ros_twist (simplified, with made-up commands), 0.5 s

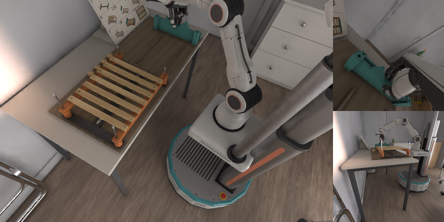R 660 -335 880, -20 -11 -97, 18 -98 8, 21, tips 21 45 177, 34 88 178, 9 88 178, -14 57 94, -31 56 84. Base. Camera 60 635 1617, 27 -46 -84, -79 -61 8

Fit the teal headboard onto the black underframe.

twist: {linear: {x: -0.001, y: 0.000, z: -0.029}, angular: {x: 0.00, y: 0.01, z: 0.00}}
gripper: {position: 0.008}
thumb: {thumb_x: 0.000, thumb_y: 0.017, thumb_z: 0.000}
index: {index_x: 0.000, index_y: -0.011, index_z: 0.000}
middle: {middle_x: 0.000, middle_y: -0.015, middle_z: 0.001}
ring: {ring_x: 0.000, ring_y: 0.000, ring_z: 0.000}
little: {little_x: 0.000, little_y: 0.000, little_z: 0.000}
cmd_vel: {linear: {x: 0.000, y: 0.000}, angular: {z: 0.000}}
